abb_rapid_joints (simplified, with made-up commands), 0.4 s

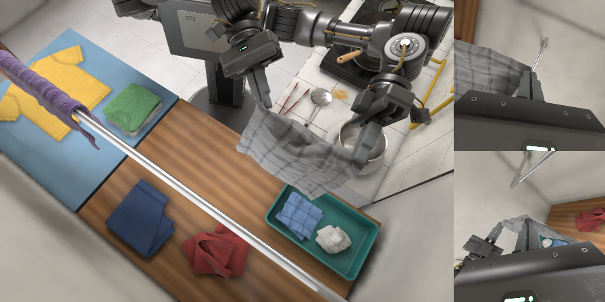R joints 133 -17 -70 62 -73 -27 -1, 550 229 1300, 84 45 -31, 22 -79 -57, 2. L joints 129 64 -79 96 -60 -5 29, 620 414 1297, 95 -26 -19, 22 8 97, 2. Torso joints 576. Base. Camera 841 224 1751, -37 -9 -93, -22 98 -1
T_ROB_R: MoveAbsJ [132.8,-16.9,-69.7,61.8,-72.8,-26.5,-0.6], v10, fine, tool0;
T_ROB_R: g_MoveTo 1.7;
T_ROB_L: MoveAbsJ [128.9,64.0,-78.9,95.6,-59.6,-4.9,29.5], v10, fine, tool0;
T_ROB_L: g_MoveTo 2.0;
Set_torso [576.5];
Set_base [0.0,0.0,0.0];

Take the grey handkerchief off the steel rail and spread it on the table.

T_ROB_R: MoveAbsJ [132.9,-17.0,-69.6,61.7,-72.9,-26.5,-0.5], v10, fine, tool0;
T_ROB_R: g_MoveTo 0.0;
T_ROB_L: MoveAbsJ [128.9,64.0,-78.9,95.6,-59.7,-4.9,29.5], v10, fine, tool0;
T_ROB_L: g_MoveTo 0.8;
Set_base [0.1,0.0,0.0];
